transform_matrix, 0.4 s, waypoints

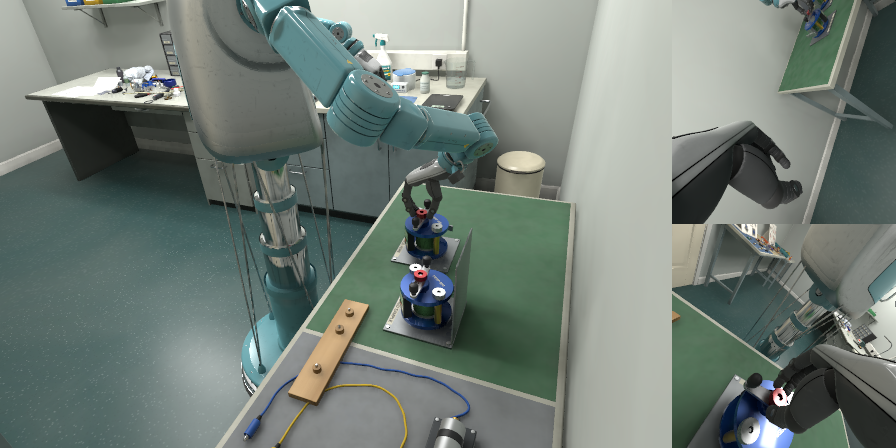R 275 -371 119, 1 1 -100, -56 83 0, 23, tips 15 28 124, 24 65 125, 6 66 125. L 459 297 210, 31 14 -94, -42 91 0, 11, tips 16 -28 124, 16 -65 125, 6 -43 74. Base. Camera -156 -1148 656, 23 81 -53, 94 -33 -9
right matrix: -0.828 -0.560 0.009 0.275 -0.560 0.829 0.005 -0.371 -0.010 0.000 -1.000 0.119; gripper: 0.023; thumb: 0.015 0.028 0.124; index: 0.024 0.065 0.125; middle: 0.006 0.066 0.125
left matrix: -0.853 -0.421 0.309 0.459 -0.395 0.907 0.145 0.297 -0.342 0.001 -0.940 0.210; gripper: 0.011; thumb: 0.016 -0.028 0.124; index: 0.016 -0.065 0.125; middle: 0.006 -0.043 0.074
base: 0.000 0.000 0.000

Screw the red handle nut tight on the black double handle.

right matrix: -0.230 -0.973 0.005 0.274 -0.973 0.230 0.003 -0.371 -0.004 -0.004 -1.000 0.120; gripper: 0.027; thumb: 0.015 0.026 0.124; index: 0.023 0.067 0.125; middle: 0.006 0.067 0.125
left matrix: -0.853 -0.420 0.310 0.459 -0.395 0.907 0.144 0.297 -0.341 0.000 -0.940 0.210; index: 0.015 -0.065 0.125
